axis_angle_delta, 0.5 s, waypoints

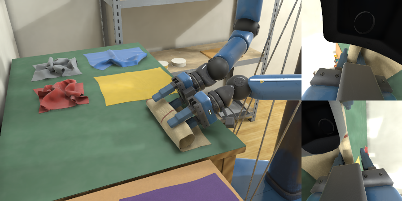R 503 -54 840, 91 -2 -42, 42 0 91, 51. L 509 69 832, 91 -2 -41, -41 1 -91, 28. Base. Camera 808 668 1312, -30 -81 -50, -93 36 -2

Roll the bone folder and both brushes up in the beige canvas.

right position: -2.0 -0.1 1.2; rotation: 0.04 1.00 -0.02 13.6; gripper: 8.0
left position: 0.0 0.0 0.0; rotation: -0.70 0.00 0.72 0.1; gripper: 2.2
base: 0.0 0.0 0.0
